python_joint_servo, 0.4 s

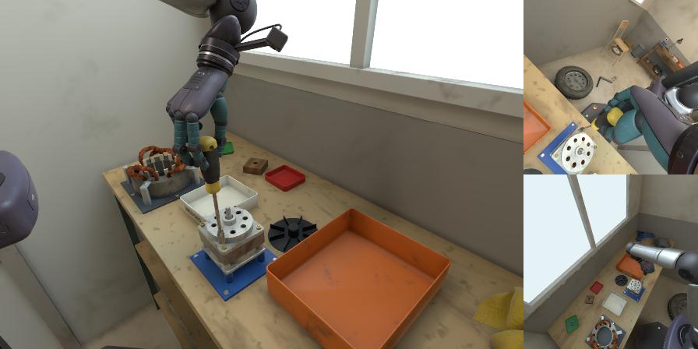R joints 21 33 -4 84 -21 92 144, 416 -249 1139, 0 0 -100, -96 -27 0, 26, tips 14 26 124, 24 66 126, 6 67 125, -10 43 56, -22 42 51. Torso joints 797. Base. Camera 221 -652 1360, 51 69 -51, 78 -62 -5
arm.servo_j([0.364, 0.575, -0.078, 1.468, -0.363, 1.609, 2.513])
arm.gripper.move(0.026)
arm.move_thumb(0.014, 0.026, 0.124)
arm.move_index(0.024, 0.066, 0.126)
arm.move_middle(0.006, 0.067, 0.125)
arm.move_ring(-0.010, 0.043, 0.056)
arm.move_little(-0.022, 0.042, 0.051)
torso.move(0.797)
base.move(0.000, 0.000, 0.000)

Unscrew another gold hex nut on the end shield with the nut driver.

arm.servo_j([0.366, 0.587, -0.083, 1.459, -0.345, 1.615, 2.535])
arm.gripper.move(0.011)
arm.move_thumb(0.017, 0.044, 0.119)
arm.move_index(0.022, 0.057, 0.123)
arm.move_middle(0.005, 0.060, 0.122)
arm.move_ring(-0.011, 0.043, 0.056)
